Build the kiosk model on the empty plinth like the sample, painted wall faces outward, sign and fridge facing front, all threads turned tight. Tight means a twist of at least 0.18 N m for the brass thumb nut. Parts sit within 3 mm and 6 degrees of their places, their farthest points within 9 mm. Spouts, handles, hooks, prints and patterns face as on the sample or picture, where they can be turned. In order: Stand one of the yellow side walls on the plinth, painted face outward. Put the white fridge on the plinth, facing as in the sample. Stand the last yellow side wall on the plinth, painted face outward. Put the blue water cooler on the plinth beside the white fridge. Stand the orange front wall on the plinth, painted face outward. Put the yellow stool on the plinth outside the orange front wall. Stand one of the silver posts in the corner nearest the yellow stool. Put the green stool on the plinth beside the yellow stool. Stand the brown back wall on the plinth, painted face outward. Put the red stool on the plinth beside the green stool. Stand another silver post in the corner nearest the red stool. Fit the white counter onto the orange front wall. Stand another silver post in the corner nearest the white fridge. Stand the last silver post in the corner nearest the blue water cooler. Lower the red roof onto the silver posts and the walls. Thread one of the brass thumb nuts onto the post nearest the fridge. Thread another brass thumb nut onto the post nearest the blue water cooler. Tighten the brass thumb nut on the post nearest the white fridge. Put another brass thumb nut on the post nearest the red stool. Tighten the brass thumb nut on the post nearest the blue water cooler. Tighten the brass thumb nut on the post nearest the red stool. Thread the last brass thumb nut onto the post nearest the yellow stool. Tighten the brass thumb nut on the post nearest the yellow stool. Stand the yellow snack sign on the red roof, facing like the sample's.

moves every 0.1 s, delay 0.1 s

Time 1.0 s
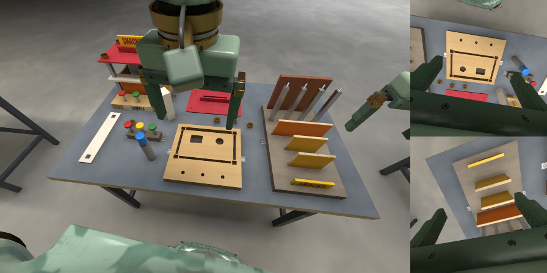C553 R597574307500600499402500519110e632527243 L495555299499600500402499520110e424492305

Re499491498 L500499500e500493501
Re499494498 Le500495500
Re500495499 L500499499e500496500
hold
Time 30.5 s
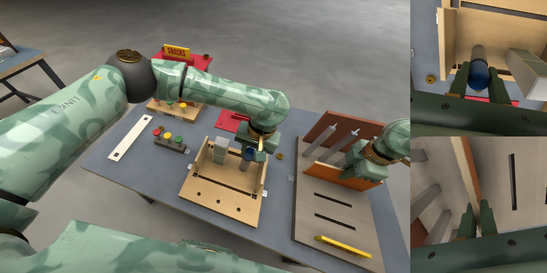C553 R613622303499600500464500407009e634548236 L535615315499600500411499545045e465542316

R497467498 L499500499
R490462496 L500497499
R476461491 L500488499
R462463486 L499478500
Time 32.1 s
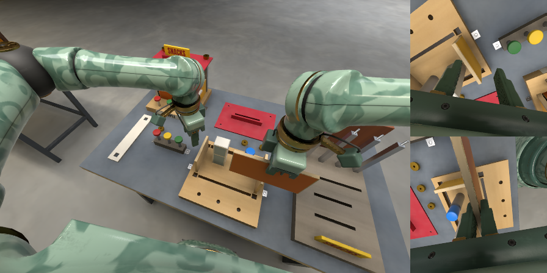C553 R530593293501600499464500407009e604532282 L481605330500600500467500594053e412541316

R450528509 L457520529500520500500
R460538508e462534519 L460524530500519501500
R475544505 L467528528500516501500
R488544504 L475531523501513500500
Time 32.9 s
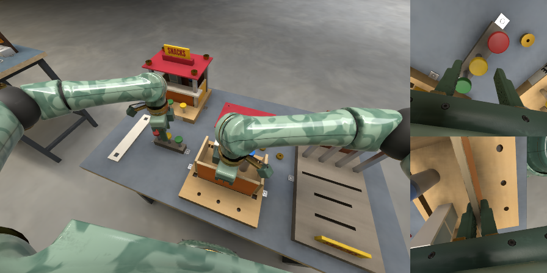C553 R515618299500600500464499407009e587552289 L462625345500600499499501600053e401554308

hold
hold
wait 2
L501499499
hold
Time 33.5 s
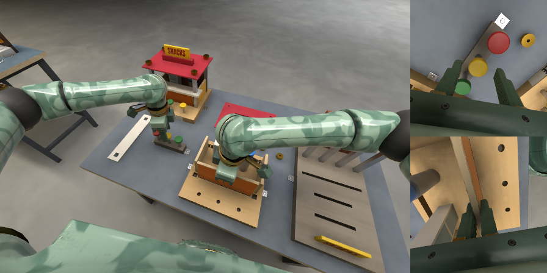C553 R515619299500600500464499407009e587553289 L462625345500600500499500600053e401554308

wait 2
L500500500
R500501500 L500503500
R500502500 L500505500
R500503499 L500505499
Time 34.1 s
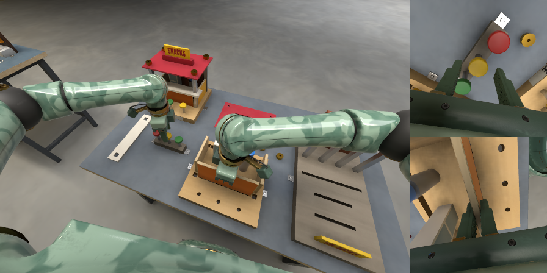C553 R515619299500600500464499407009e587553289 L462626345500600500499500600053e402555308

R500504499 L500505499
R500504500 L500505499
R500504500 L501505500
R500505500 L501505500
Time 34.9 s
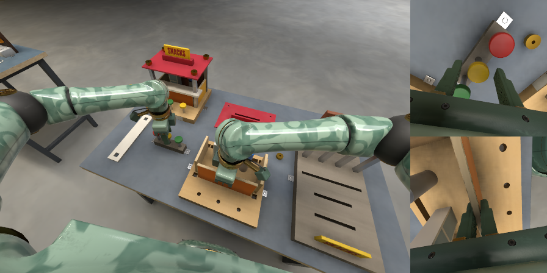C553 R515623299500600500464500407009e587556289 L462630346500600500499500600053e402557308

R500506500 L500500500500500500460
R500506500 L500499500500500500490
R500506500 L500500500500500500490
R500505499 L500500500500500500490
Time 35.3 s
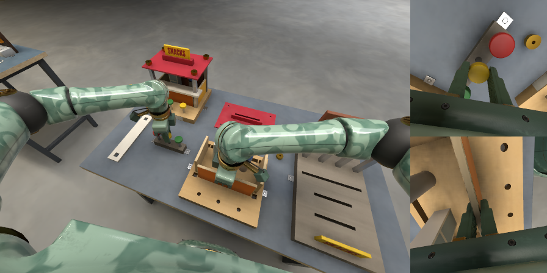C553 R515625299499600499464499407009e587558288 L462630345500600500499500600030e402557308

R500504499
hold
R501504500
hold
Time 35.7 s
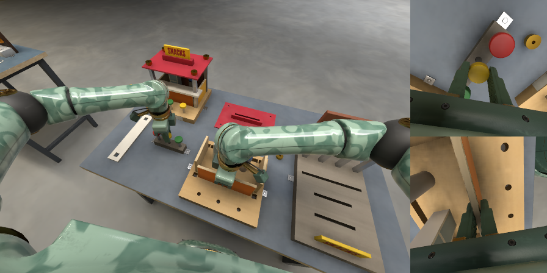C553 R515626299499600500464499407009e587558289 L462630346500600500499500600030e403557308

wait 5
L499500500
hold
hold
hold
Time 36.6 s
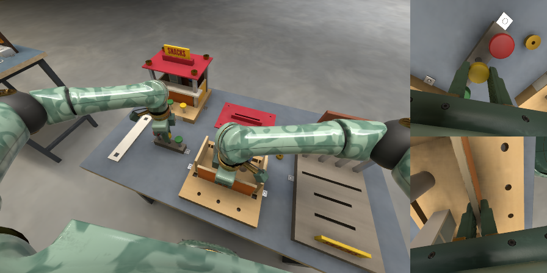C553 R515625299499600500464499407009e587558289 L462630346500600500499500600030e402557308

R500502500500500500516 L500490500
R500500500 L500479500
L501470497
R500496499 L501467490
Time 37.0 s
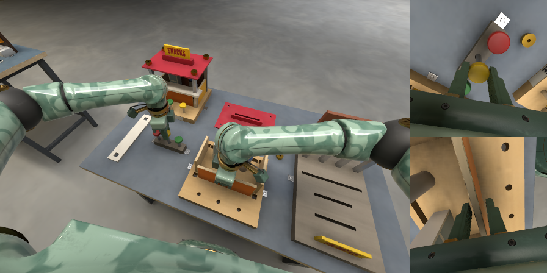C553 R515626299499600499464499407025e587558288 L462622345500600500499500600030e401553308

R500487499 L503469476
R501476500 L507474461
R508468499 L511481450
R518466498e518477497 L516488444
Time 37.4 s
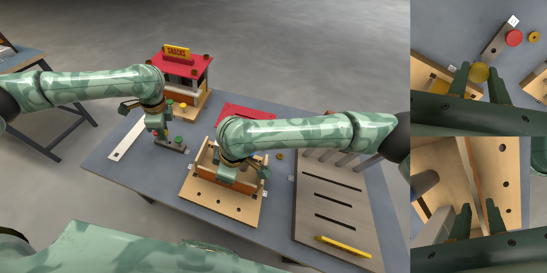C553 R517616299499600500464500407025e589551289 L465611330500600500499500600030e397547307

R533467498e532478488 L521492443
R546468499e542478479 L526495445
R552471500 L532497448
R554475502499500499516 L536499451
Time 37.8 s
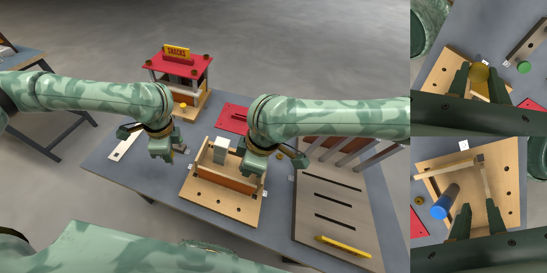C553 R535603298499600500464500407025e606541281 L475608306499600500499500600030e404545311

R555478505 L541501456
R557478507 L546502460
R557479508 L551504465e565507515
R557480511 L553506469e566510508
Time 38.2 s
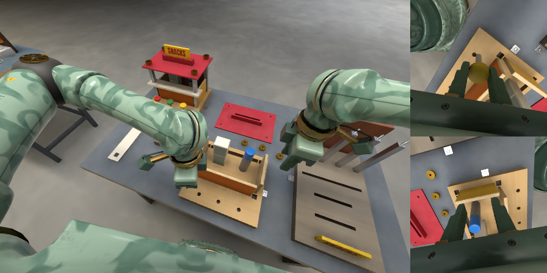C553 R562592302499600499464499407041e621536265 L497609288499600500499500600030e429546320

R556481514 L555508475e566510501
R555482516 L555511480e561512495
R555483519 L553518485
R554485521 L546523490
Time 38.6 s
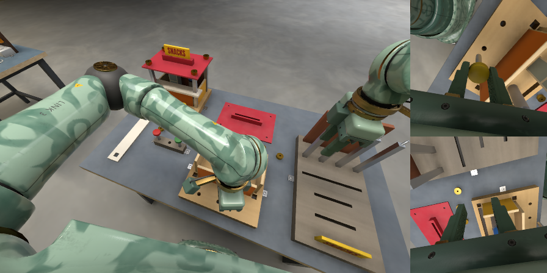C553 R586584310499600499465499407041e629533252 L520615280498600500499500600030e456551318

R554487524 L531523494
R552491526 L516520497
R546499525 L506512499
R539508523
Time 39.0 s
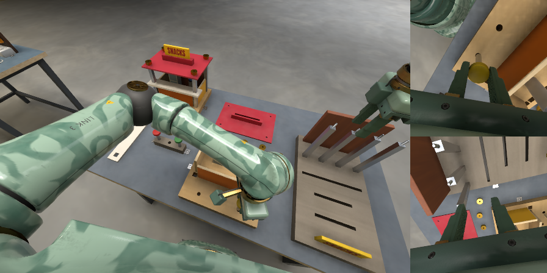C553 R606581319499600499465499407041e629534251 L526622278499600500499500600030e464557314

R526519516
R514527509
R505532503
R500532501
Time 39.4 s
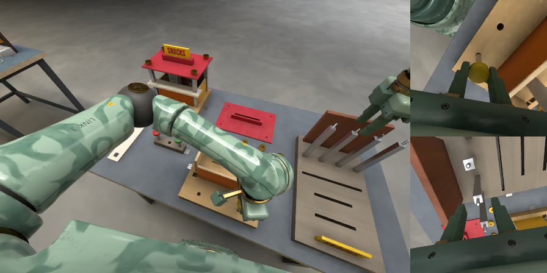C553 R613594324499600499464499407041e628539253 L526622278500600500499500600030e464557314

R499528500
R500522500
R500512500
R499504499
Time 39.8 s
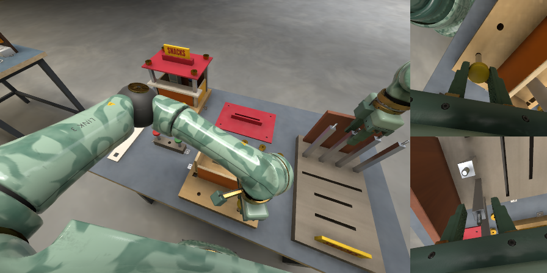C553 R613602324499600499464499407041e628543253 L526622278500600500499500600030e464557314

hold
hold
hold
R500501500 L500501500
R500504500 L500502500
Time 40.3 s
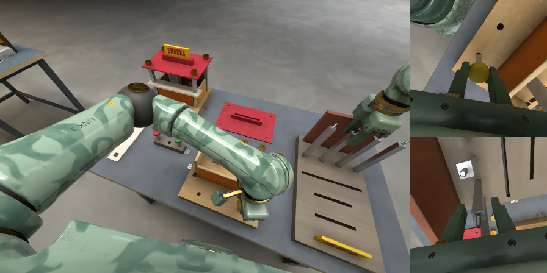C553 R613602324500600499464499407041e628544253 L526623278500600500499500600030e464558314

R499505500 L500503499
R499505500 L500504499
R500505500 L500505499
R500505499 L499505500
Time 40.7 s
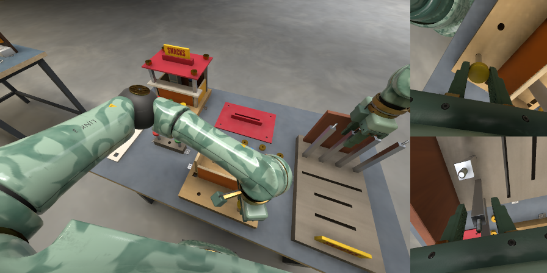C553 R613605324500600499464499407041e628545253 L526625278499600500499500600030e464559313

R500504499 L499504500
R500504500 L500504500
R500503500 L500504500
R499501499500500500460 L500505499
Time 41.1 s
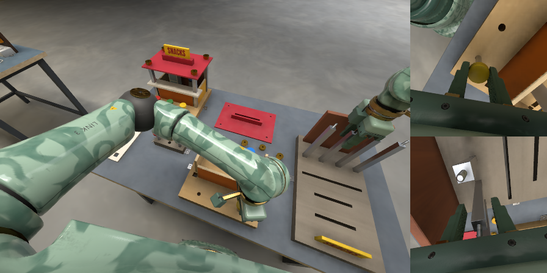C553 R613607324499600499464499407041e628546253 L526627278500600500499500600030e464560313

L500505499
L500504500
R500499500 L499504500
L499504500
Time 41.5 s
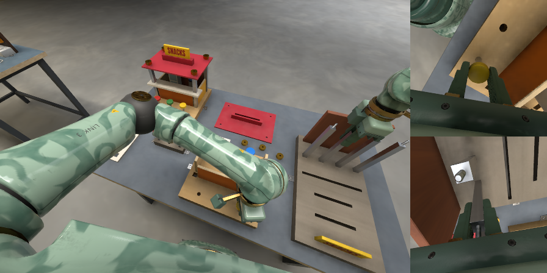C553 R613607324499600499464499407016e628546253 L526629278500600500499500600030e464562313

hold
hold
R500489500 L500501500500500500518
R499478499
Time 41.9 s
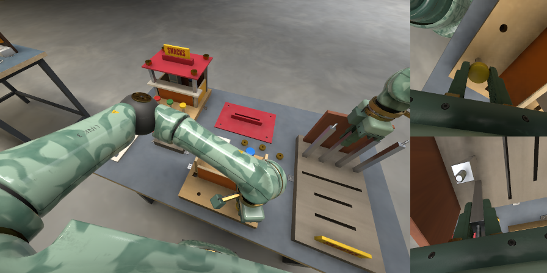C553 R613605324500600499464499407016e628545253 L526629279500600500499500600045e463562312

R497471498 L500500499
R493467496 L499497499
R481468489 L498486500e498494502
R468473482 L495474502
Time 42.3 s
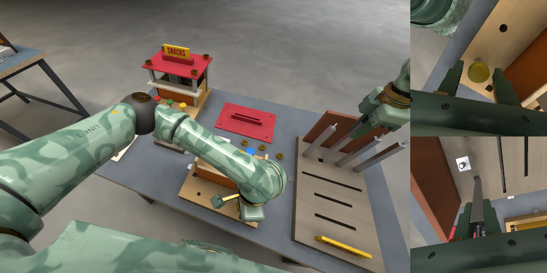C553 R607591321500600500464500407016e629539252 L526626279500600500499500600048e463562313

R458479476 L486465507
R452485472 L475460513
R449490471 L464466521
R449492471 L456475528500499500504
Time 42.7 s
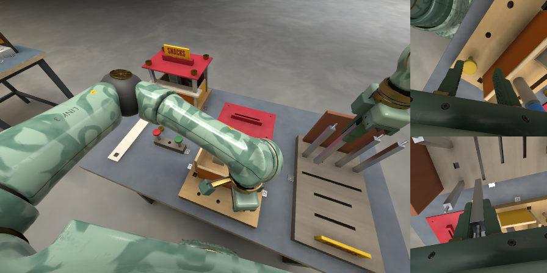C553 R589585311500600500464500407016e630535250 L516612285500600500499500600048e452549319

R448495470500500501500 L452485534e440490505
R448496470 L452492539e438498499
R448498470 L455498542e442501494
R448501470 L458501545e447502490
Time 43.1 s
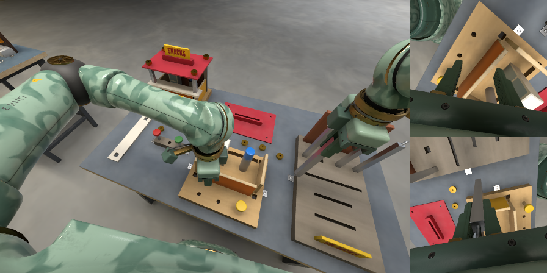C553 R565584296500600500464500407016e627532256 L494607304500600500498500600052e426547319

R448504470 L461505548e455504487
R451508471 L465508549e464506487
R460516476 L468512551
R471522484 L472516552
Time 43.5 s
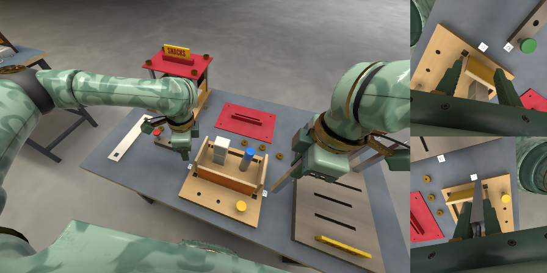C553 R548588286501600500464500407016e618530269 L481611323500600499498501600052e409549314

R482524495 L478521548
R489523505 L483526541
R493519510 L490526526
R495514510 L496523511
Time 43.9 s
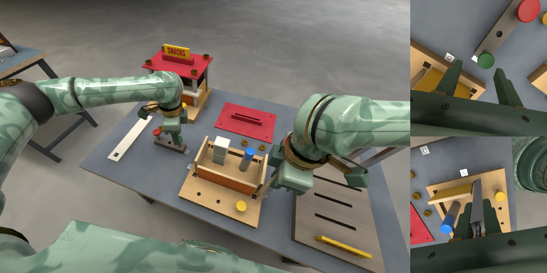C553 R542598287500600499464499407016e613537274 L474621340500600499498501600052e408555311

R497507506 L499513503
R499502501
hold
L500500499
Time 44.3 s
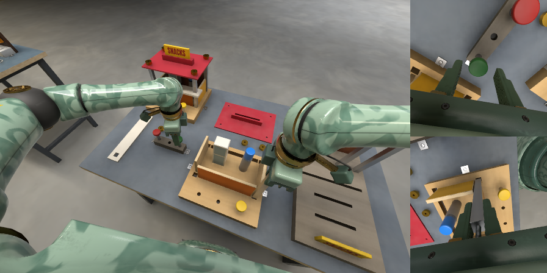C553 R541600289500600500464500407016e612539275 L473624341500600500498500600052e408557311

hold
hold
R500500500 L500501500
R500501500 L500503500
R500502499499500499500 L501505499
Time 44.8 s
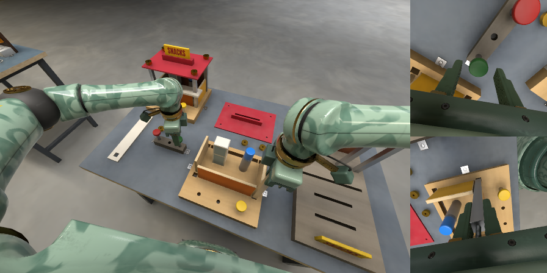C553 R541600289500600500464500407016e612539275 L473625341500600500498500600052e408558311

R500503499 L501505499500501500500
R500504500500500500500 L500505500
R500504500 L500505500
R500504499 L500505499
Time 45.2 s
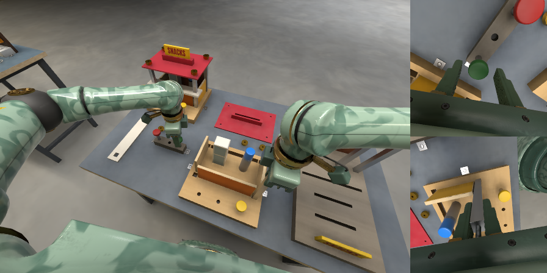C553 R541602289500600499464499407016e612541275 L474628341500600499499501600052e409559311

R500505499 L500505499
R500505499 L500504500
R500505500 L500501500
R500506500 L500499500500500501460
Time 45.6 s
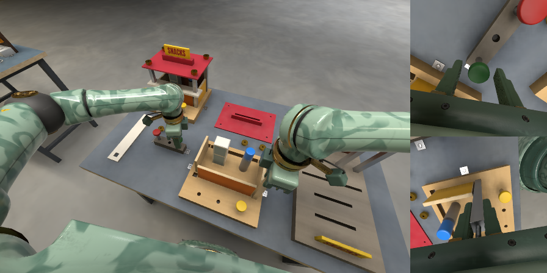C553 R541604289500600499464499407016e612542275 L474630341500600499499501600052e409560311

R500506500 L499499500500500501460
R501506499 L500500500500500500460
R501506499
R500506500 L500500499
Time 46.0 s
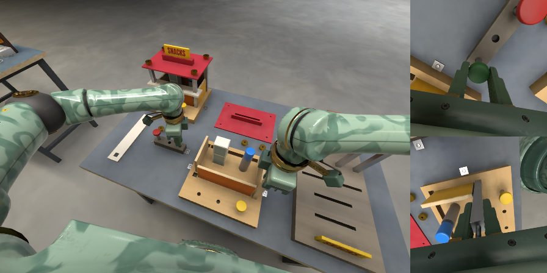C553 R541606289500600499464499407016e612544275 L474630341499600499499501600030e410560311

R500506500
R500505500
hold
hold
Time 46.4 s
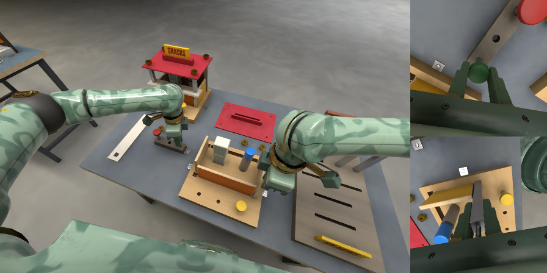C553 R541607289500600499464499407016e612544275 L474630341499600500499500600030e409560311

R500502500500500500516 L500489500
R500500500 L500479500
R500498499 L499472496
R500496499 L498471490
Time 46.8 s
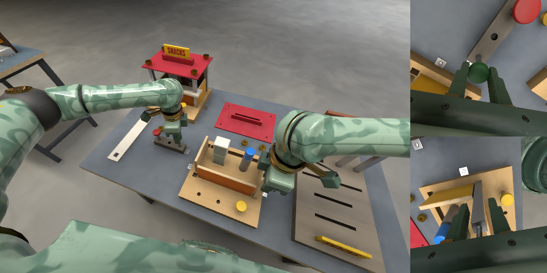C553 R541607289500600499465499407032e612544275 L473620339500600500499500600030e408556311

R500487499 L495475475
R500475500 L494481459
R500465500 L496487448
R502462500 L501493442
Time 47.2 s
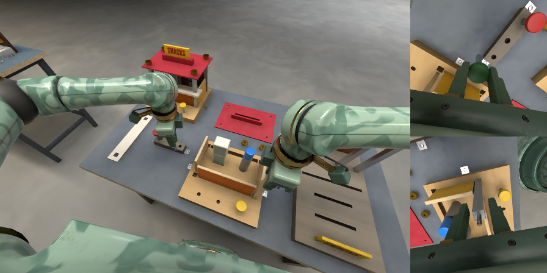C553 R541595289500600499464499407032e612536275 L471613321500600500499500600030e401550309

R510465505 L510497441
R520472512 L519499443
R535479520 L531501448
R546484526 L540502454
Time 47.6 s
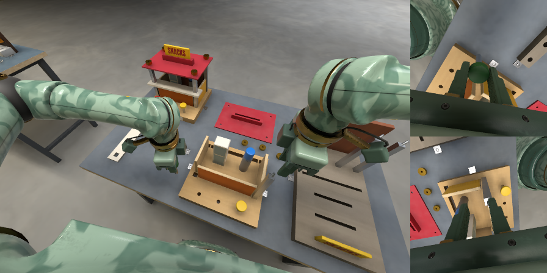C553 R553583296500600499464499407032e618528269 L481613298499600500499500600030e408551313

R551489529 L548504464e561509518
R552493530500500499506 L552507471e567511512
R552495530 L552512479e563513505
R552496531 L549515485500500499500e554516499
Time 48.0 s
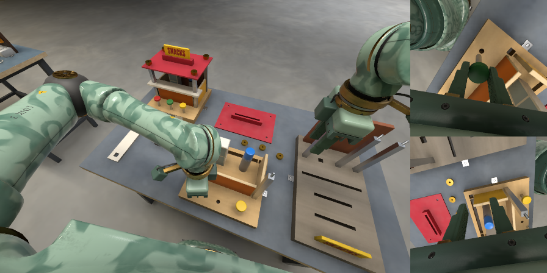C553 R572581307500600499465499407038e625530258 L500616287498600500499500600030e436555319

R552498531 L534517491
R551500530 L519517496
R551501530 L508511499
R552502531
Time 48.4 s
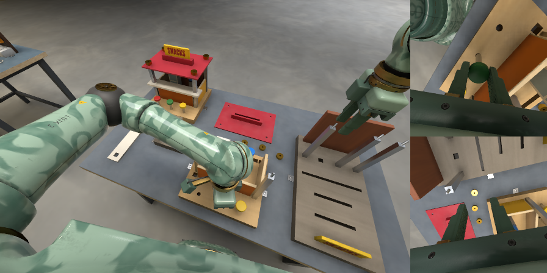C553 R598580323499600499465498406038e627532256 L510623285499600500499500600030e446560317

R552504531
R551507530
R548513529501500499500
R544520526
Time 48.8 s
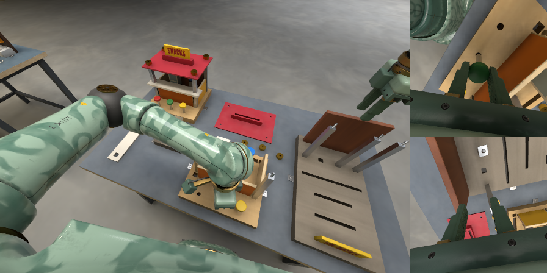C553 R620584336499600499465498406038e623536263 L510623285499600500499500600030e446561317

R532528519
R519533512
R508530506
R501523502
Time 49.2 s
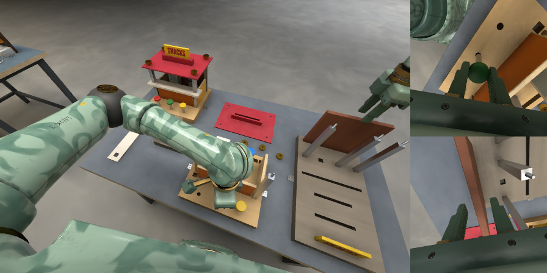C553 R627596340499600499465499407038e618542268 L510623285499600500499500600030e446561317

R499514500
hold
hold
hold
R500501499 L500500499
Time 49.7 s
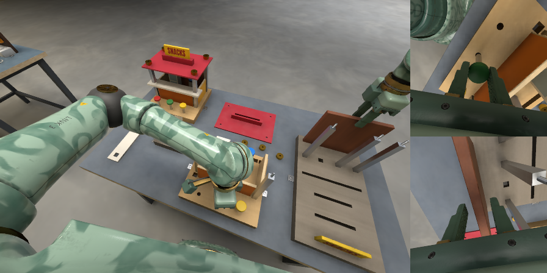C553 R627599340500600500465500407038e618544268 L510623285499600500499500600030e446561317

R500503499 L500502499
R500504500 L500503499500500501500
R499504500 L500504499
R499503500 L500504500
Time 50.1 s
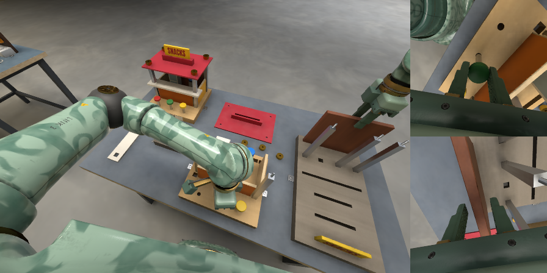C553 R627601340500600500464500407038e618545268 L510624285498600500499500600030e446561316

R500503500 L499504500
R500504500 L499505499
R500504499 L500505499
R500504499 L500504500
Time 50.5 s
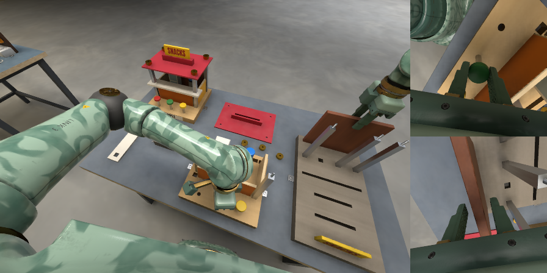C553 R627603340500600500465500407038e618545268 L510626285498600500499500600030e446563316

R500504499 L500504500
R499503500501501500500 L500504499
L499504499
R500499499500500500462 L499505500
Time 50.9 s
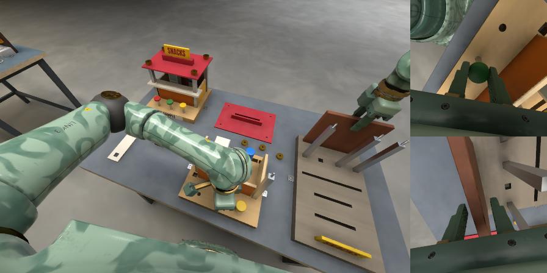C553 R627604340500600500464500407038e618546268 L510628285498600500499500600030e446564315

L500505500
L500503500
hold
hold
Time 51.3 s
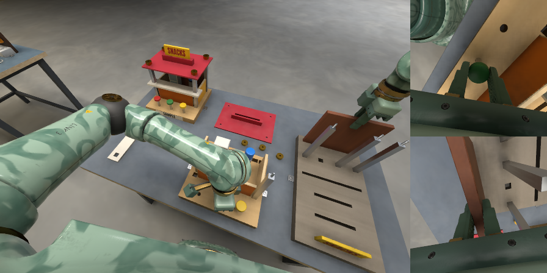C553 R627604340500600500464500407015e618546268 L510630285498600500499500600030e446565315

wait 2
R500489500 L500501500500500500518
R499477500 L500500500
R496467502
R491463505 L499497499
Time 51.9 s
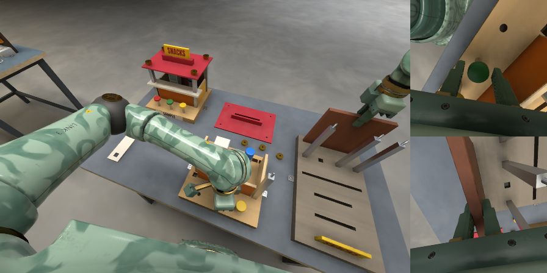C553 R627598340500600500464500407015e618543268 L510630285498600500499500600048e446565315

R477465513 L498488500
R463470521 L495477502
R452477525 L487466506
R446482524 L477461511e476471509
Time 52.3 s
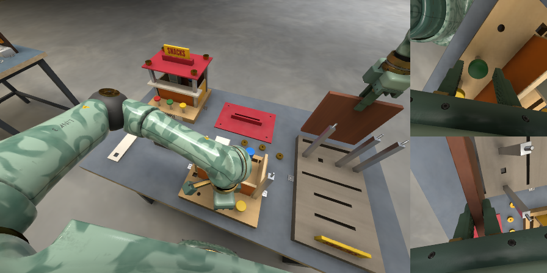C553 R615585347500600500464500407015e611536276 L509623286498600500499500600048e443558318

R443487519 L466465518e460474505
R441490515 L457473524500500500504e447478500
R440491510 L454482529e442486493
R439494504 L454489533e442492487
